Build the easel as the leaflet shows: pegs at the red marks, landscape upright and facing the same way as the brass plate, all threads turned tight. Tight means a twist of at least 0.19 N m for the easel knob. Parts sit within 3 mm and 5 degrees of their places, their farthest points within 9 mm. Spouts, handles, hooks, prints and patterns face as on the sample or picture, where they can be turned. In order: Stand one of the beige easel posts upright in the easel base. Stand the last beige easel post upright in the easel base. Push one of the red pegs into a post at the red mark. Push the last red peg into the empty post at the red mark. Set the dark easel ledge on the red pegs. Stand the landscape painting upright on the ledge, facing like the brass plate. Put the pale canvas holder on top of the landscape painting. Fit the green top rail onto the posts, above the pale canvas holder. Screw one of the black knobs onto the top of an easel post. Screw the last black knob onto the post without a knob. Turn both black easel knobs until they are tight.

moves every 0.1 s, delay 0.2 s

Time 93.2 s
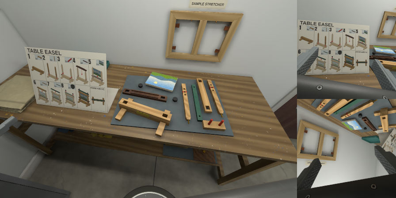C548 R608563311452550572432531434110e650559206 L386580309530507595594513469110e369610191

hold
R500498500 L500498500
R500492500e500492500 L500492500e500492500
R500484500e500484500 L500484500e501484500
R500478500e500478500 L500478500e500478500
R500474500e501476501 L500474500e497475501
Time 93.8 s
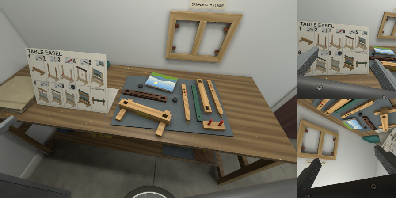C548 R608562311452550572432531434110e651559206 L386580309530507595594513469110e369610191

R500474500e501476501 L500474500e497476501
R500476500e500477501 L500476500e498477500
R500479500e500479500 L500480500e500479500
R500481500e500481500 L500481500e501481499
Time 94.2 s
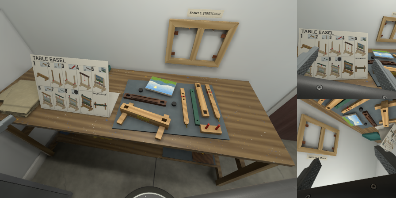C548 R608561311452550572432531434110e651559206 L386578309530507595594513469110e368610192

R500480500e500480500 L500480500e501480500
R500479500e500479500 L500479500e500479500
R500480500e500479499 L500480500e501480500
R500485500e499482498 L500485500e504483499
